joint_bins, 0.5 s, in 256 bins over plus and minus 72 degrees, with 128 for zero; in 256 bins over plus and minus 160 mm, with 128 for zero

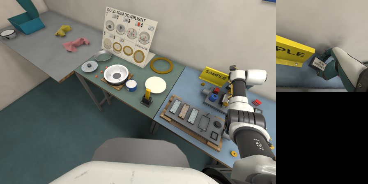R joints 42 31 41 3 -54 33, 555 -611 31, 0 -1 -100, 65 -76 0, 33, tips 15 23 124, 24 71 125, 6 71 125, -10 41 58, -22 40 53. Torso joints 376. Base. Camera 74 -1 645, 55 4 -83, 7 -100 -1

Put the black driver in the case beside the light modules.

127 131 164 126 90 137 48 128 128 128 128 128 128 128 128 128 127 130 127 128 129 127 128 128 128 128
